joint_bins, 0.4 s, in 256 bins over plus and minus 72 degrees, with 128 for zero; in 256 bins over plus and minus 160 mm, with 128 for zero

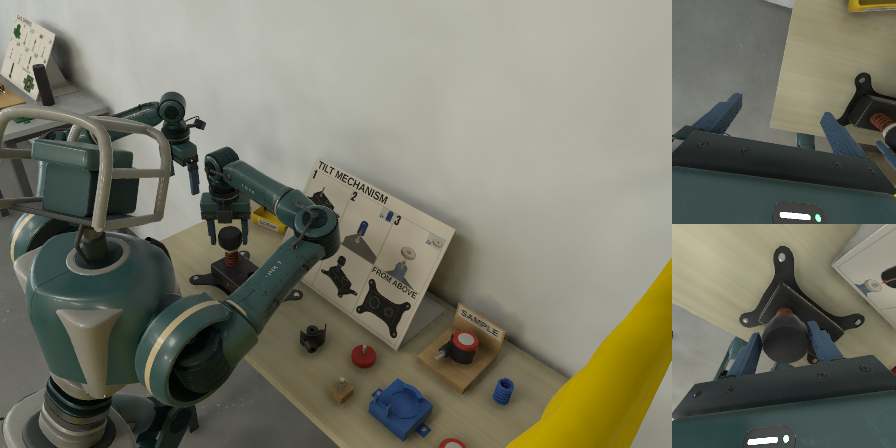R joints 105 1 -87 89 -76 94 -135, 377 83 125, 0 0 -100, 69 -73 1, 64. L joints 104 63 -82 101 101 -109 35, 430 325 164, 0 0 -100, -10 -100 0, 110. Torso joints 255. Base. Camera -284 -748 926, 64 50 -58, 64 -77 5

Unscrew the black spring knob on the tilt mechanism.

132 129 123 129 132 123 207 148 128 128 128 128 128 128 128 255 128 128 128 128
